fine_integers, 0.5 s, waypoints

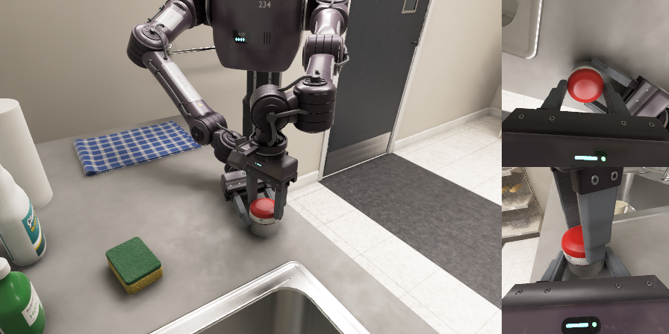R 668 141 21, 75 55 -36, 59 -80 0, 61. L 673 145 62, 0 0 -100, -52 -85 0, 61. Camera 1186 221 471, -83 -17 -52, -22 98 2
66812,14087,2114,-22137,-7311,-15266,6093,67253,14486,6161,-30216,8468,-39,6060

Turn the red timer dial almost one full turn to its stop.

66688,14097,2097,-22106,-7360,-15242,5155,67368,14599,6068,-29954,9285,-72,5088
